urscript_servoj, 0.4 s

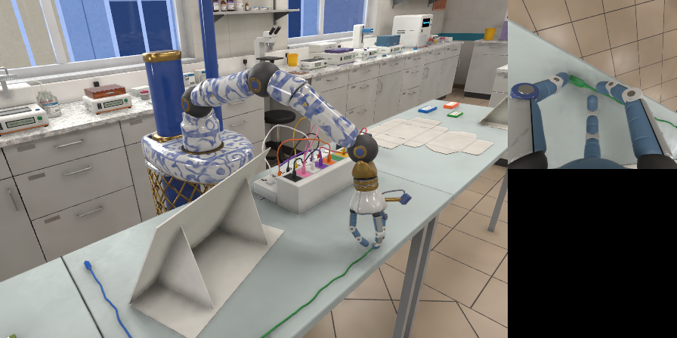R joints -5 66 10 60 -22 43 112, 722 92 33, 25 -6 -97, 0 -100 6, 36, tips 0 -47 147, 14 8 147, -13 8 146. Torso joints 583. Base. Camera 1071 -592 593, -70 58 -42, 65 76 -4
servoj([-0.0894, 1.1472, 0.1782, 1.0401, -0.3836, 0.7453, 1.9583])
rq_move(191)
set_thumb([0.000, -0.047, 0.147])
set_index([0.014, 0.008, 0.147])
set_middle([-0.013, 0.008, 0.146])
set_torso([0.583])
set_base([0.000, 0.000, 0.0000])

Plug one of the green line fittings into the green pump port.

servoj([-0.0929, 1.1724, 0.1718, 1.0300, -0.3840, 0.7294, 1.9600])
set_index([0.013, 0.008, 0.146])
